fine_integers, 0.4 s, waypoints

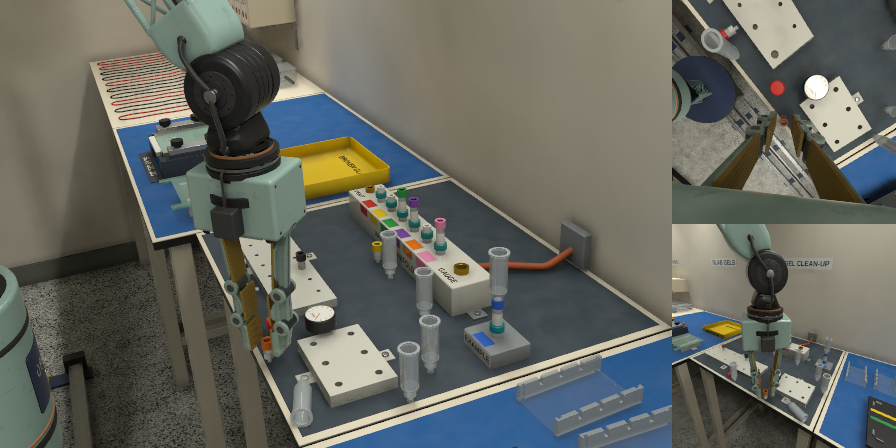R 474 -386 48, 0 0 -100, 71 -70 0, 30. Base. Camera 307 -1204 600, 29 85 -44, 93 -35 -7
47387,-38589,4822,-28989,-12061,-8,3011,0,0,0

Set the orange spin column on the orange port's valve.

47290,-38562,4422,-28989,-12061,-7,1210,3,-11,0
